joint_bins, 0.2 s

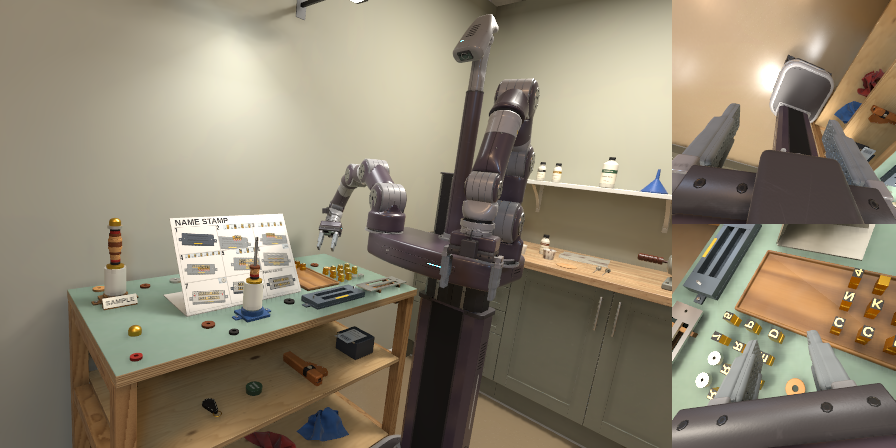R joints 115 60 26 48 -159 -87 -155, -34 -568 972, 58 40 -71, 52 -85 -5, 50. L joints 11 -11 26 132 0 33 0, 273 231 1103, -1 0 -100, 20 -98 0, 94. Torso joints 814. Base. Camera 1058 599 1363, -69 -70 -18, -72 68 10

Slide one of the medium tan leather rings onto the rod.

133 149 122 112 127 137 123 137 128 128 128 128 128 128 128 255 128 128 128 128
